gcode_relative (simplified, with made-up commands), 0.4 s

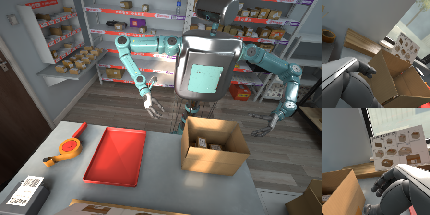R 405 -264 237, 19 80 -57, 97 -24 0, 29, tips 15 25 124, 21 69 125, 4 69 125. L 413 238 228, -14 -96 -26, -96 6 27, 96, tips 15 12 123, 21 -106 124, 4 -106 126. Base. Camera 1002 -263 797, -75 -1 -66, -7 100 6

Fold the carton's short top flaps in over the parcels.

T1 G91 G1 X17.5 Y10.8 Z8.6 A1.7 B-2.2 C1.5 S29.7
T2 G91 G1 X11.4 Y0.8 Z3.9 A2.9 B-12.2 C-7.4 S96.0
